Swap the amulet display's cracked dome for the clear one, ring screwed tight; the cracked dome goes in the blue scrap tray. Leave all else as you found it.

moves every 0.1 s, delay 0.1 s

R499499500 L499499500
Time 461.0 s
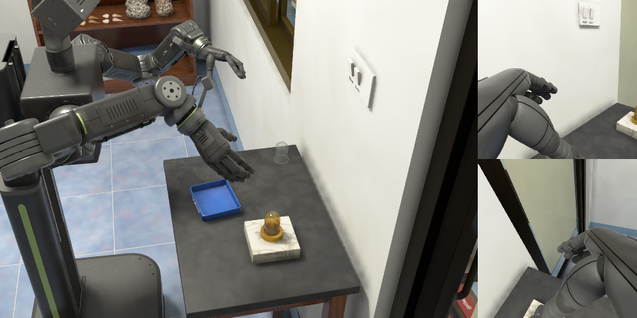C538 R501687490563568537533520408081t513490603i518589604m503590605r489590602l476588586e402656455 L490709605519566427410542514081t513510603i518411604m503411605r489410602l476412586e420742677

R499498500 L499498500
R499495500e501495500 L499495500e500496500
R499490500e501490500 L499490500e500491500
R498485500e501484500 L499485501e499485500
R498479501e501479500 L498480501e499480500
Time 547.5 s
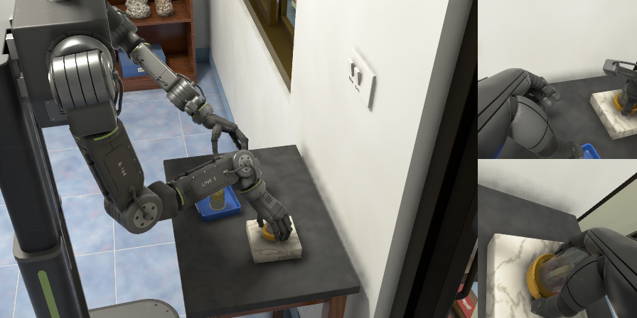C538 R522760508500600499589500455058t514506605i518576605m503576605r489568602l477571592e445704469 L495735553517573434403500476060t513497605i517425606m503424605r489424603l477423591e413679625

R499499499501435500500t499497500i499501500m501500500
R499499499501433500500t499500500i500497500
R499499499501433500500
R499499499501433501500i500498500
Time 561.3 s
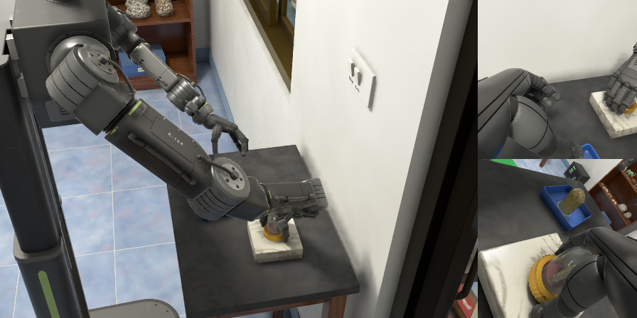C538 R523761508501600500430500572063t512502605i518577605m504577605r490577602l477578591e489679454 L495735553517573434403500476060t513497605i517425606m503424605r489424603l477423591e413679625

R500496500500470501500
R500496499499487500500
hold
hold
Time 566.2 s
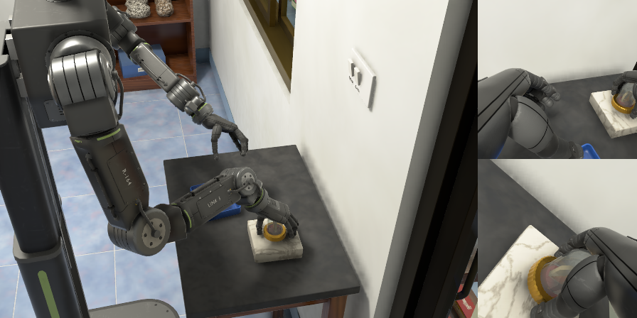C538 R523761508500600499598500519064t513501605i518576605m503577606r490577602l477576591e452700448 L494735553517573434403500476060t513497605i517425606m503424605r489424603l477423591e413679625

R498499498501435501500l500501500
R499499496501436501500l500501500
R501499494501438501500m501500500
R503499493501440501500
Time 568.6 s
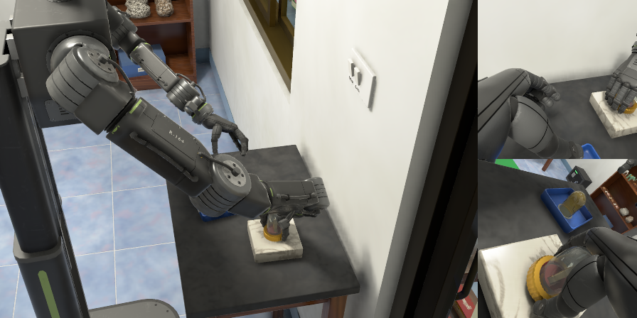C538 R523761508500600500435500576052t512507605i518571605m503571605r490567602l477567592e490678455 L495735553517573434403500476060t513497605i517425606m503424605r489424603l477423591e413679626

R499499499500536500500t503531494i499481498m500488498r500498500l500499500
R499499499500550500500r500497500l500497500e484501454
R499499499500557499500
R499500498500559499500
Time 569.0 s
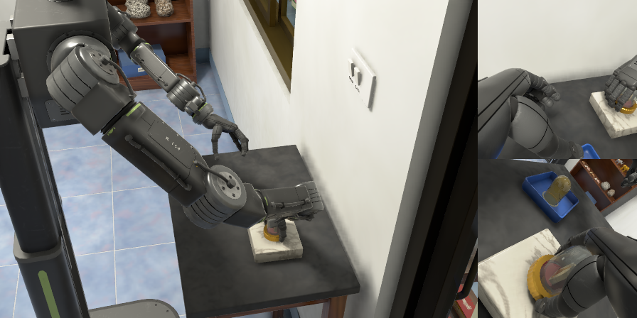C538 R523761508500600499461501592050t512509605i518571605m503570605r490565602l477567592e487679446 L495735553517573434403500476060t513497605i517425606m503424605r489424603l477423591e413679626

R498500499501559500500e482499466
R497500500502558500500e472512475
R497500501502558500500i499480497r500495499
R498499501501559499500
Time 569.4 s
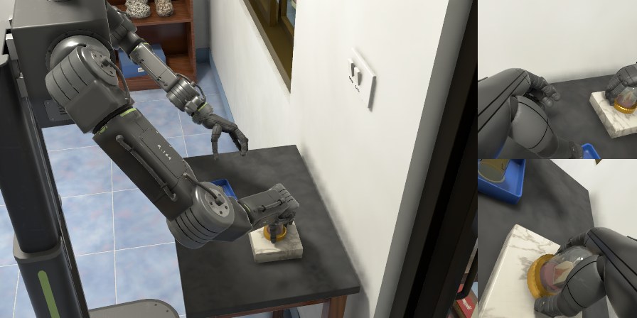C538 R523761508499600498526502597050t513509605i518571605m503571605r490564602l477565591e481679434 L495735553517573434403500476060t513497605i517425606m503424605r489424603l477423591e413679625

R499499501500561498500
R500499500500560498500
R500499499500557498500t505531493r500498500
R500499498499551498500
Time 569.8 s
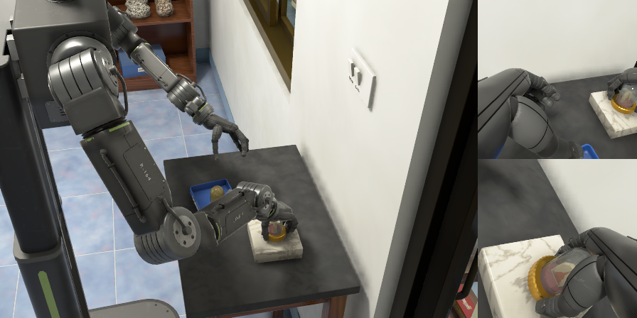C538 R523761508498600500579501562050t511508605i517571605m503570605r489563602l477565591e464692436 L495735553516573434403500476060t513497605i517425606m503424605r489424603l477423591e413679625

R500500498499545499500
R499500498499540499500
R499500498499536499500t509531493i499482498m500488498
R499499498499526499500
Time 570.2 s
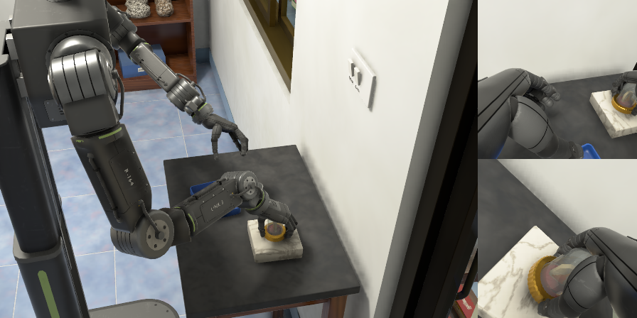C538 R523761508499600501599501514050t508508604i518570605m504570605r489563602l477565591e452700447 L495735553517573434403500476060t513497605i517425606m503424605r489424603l477423591e413679625

R499499498499516500500t513532493
hold
Rt516531493i495482497m500487497
hold
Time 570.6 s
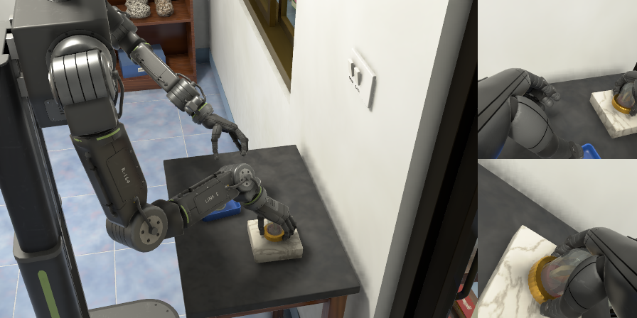C538 R523761508500600500600500493049t505509604i522569606m504571605r489564603l477565591e449702454 L495735553517573434403500476060t513497605i517425606m503424605r489424603l477423591e413679625

Rt517531493
Rt511519498i497489499m500492499r500499500
Rt501503500i500498500m500499500r500499500
R499500498500501500500t498499500i500501500m500501500r500501500l500501500
Rt499499500i500502500m500502500r500502500l500502500
R499500499500500500500t499499500i499502500m500502500r500503500l500503500
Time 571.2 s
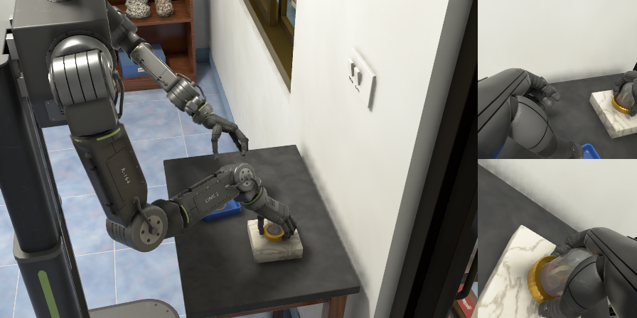C538 R523761508500600500600500492052t506507604i522571606m504572606r489564603l477565591e449702454 L495735553517573434403500476060t513497605i517425606m503424605r489424603l477423591e413679625

Rt500498500i500502500m500503500r500504500l500503500
R499493499t502492500i499507500m500507500r500510500l500509500e504498496
R499477499t504489500i498511500m500511500r500515500l500513498
R500461499500501500500t505492500i497508500m500508500r500513499
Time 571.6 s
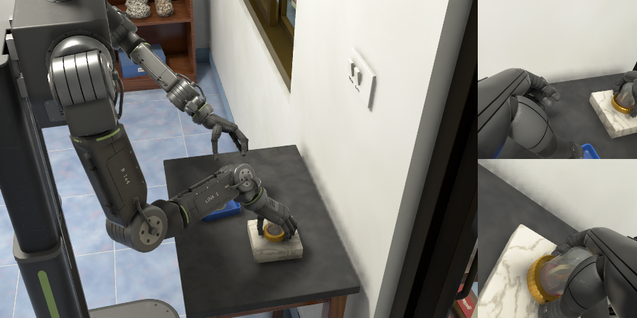C538 R523761508500600500600500492059t506504604i522575606m504575606r489569603l477571592e449702454 L495735553517573434403500476060t513497605i517425606m503424605r489424603l477423591e413679625

R500451499t504497500i497503500m500503500r501508499l500506497
R499450500500499499500t503500500
R498454500500494496500
R498459499500489493500
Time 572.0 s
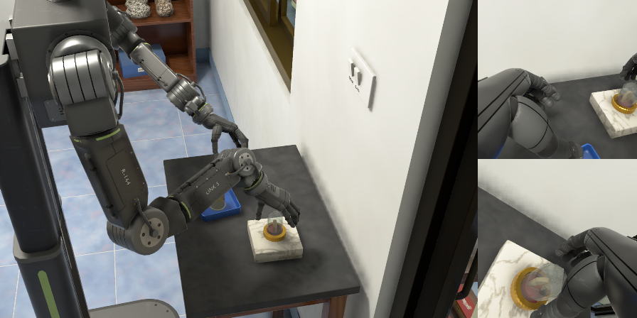C538 R523747508500600500600500491073t511497604i518582606m504583606r490582602l477580590e450702451 L495735553517573434403500476060t513497605i517425606m503424605r489424603l477423591e413679625

R498465496500485489500
R497471492500482487500
R495477487501480486500
R494482483501480486500e496483453
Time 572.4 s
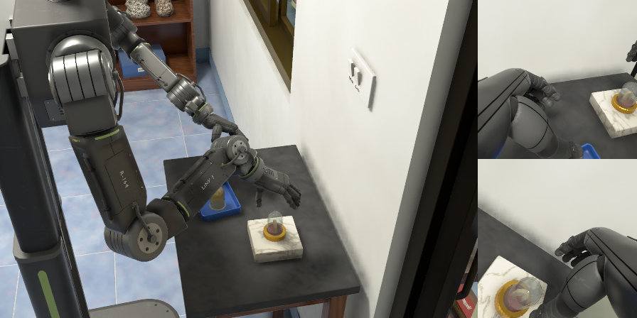C538 R523735507510599501599490505073t512497604i518582606m504582606r490582602l477579590e450700444 L495735553517573434403500476060t513497605i517425606m503424605r489424603l477423591e413679625

R493485479501479486500
R493488476501480486500
R493489474501480486500
R493489473501480486500
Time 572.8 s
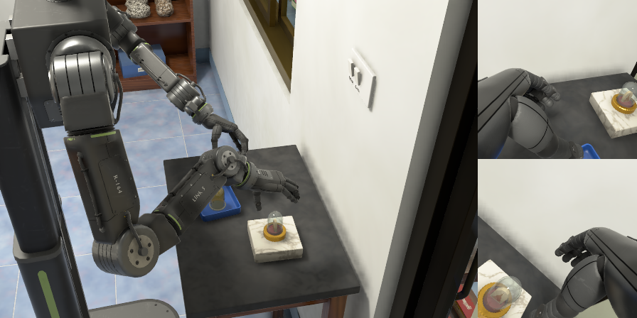C538 R522730501525597505593474528073t512497604i518582606m504582606r490582602l477579590e448694428 L495735553517573434403500476060t513497605i517425606m503424605r489424603l477423591e413679625

R492489473501479486500
R492489472501479486500
R493489472501479486500
R493491475500482488500
